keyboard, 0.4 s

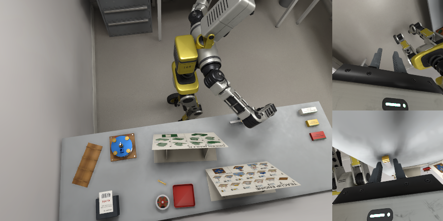R 549 1307 436, -69 71 -14, 19 -1 -98, 32. L 452 1001 1012, 0 100 0, -59 0 -81, 31. Base. Camera 1329, 1 93 36, 100 -2 0

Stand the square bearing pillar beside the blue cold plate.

R> f3
